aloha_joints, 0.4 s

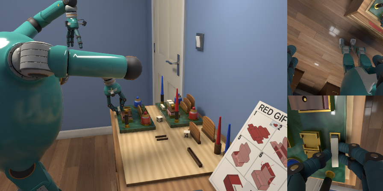R joints 81 34 -79 103 64 -84 -65, 442 -34 59, 24 -4 -97, -86 45 -23, 7, tips 0 -13 145, 12 12 146, -12 11 147. L joints 97 79 -50 112 -63 112 -27, 358 254 383, 0 -1 -100, 0 -100 1, 126, tips 0 75 145, 12 -74 147, -12 -74 147. Torso joints 485. Base. Camera -181 -1047 507, 59 75 -31, 78 -62 -3
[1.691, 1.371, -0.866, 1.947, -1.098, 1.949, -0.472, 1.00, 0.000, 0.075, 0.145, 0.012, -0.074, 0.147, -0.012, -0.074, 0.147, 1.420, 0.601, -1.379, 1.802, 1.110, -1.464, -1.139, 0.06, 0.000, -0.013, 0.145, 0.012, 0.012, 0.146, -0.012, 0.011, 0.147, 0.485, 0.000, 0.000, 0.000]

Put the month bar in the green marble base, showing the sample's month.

[1.692, 1.370, -0.866, 1.947, -1.098, 1.950, -0.470, 1.00, 0.000, 0.075, 0.145, 0.012, -0.074, 0.147, -0.012, -0.074, 0.147, 1.443, 0.556, -1.393, 1.745, 1.150, -1.513, -1.161, 0.00, 0.000, -0.003, 0.141, 0.012, 0.004, 0.144, -0.012, 0.002, 0.144, 0.485, 0.000, 0.000, 0.000]
